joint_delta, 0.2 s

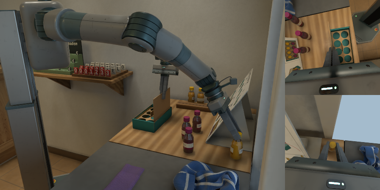R joints 89 56 -123 80 -124 51 -86, 706 -602 105, 36 -39 -85, -73 -68 0, 27. L joints 82 -5 -100 67 103 -70 -68, 564 -194 150, -22 -22 -95, -69 73 0, 2. Torso joints 770. Base. Camera 108 -1287 561, 29 90 -32, 95 -31 -4

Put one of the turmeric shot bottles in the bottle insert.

R501500500501499501501498 L500500500500500500500524 B500500500
